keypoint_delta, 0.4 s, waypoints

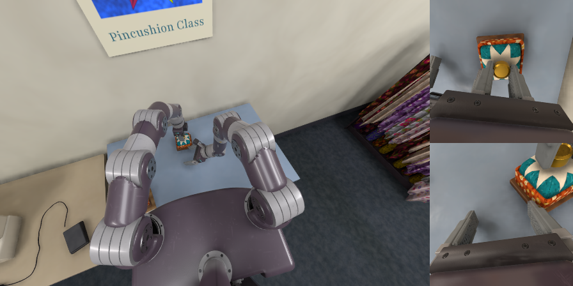R -153 862 428, -79 60 14, 17 0 99, 93. L -193 808 527, 1 100 0, 2 0 100, 30. Base. Camera 882, 0 86 51, 100 0 0

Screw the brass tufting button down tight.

R500500500499500496501500505 L501502499513500464484500540 B500500500
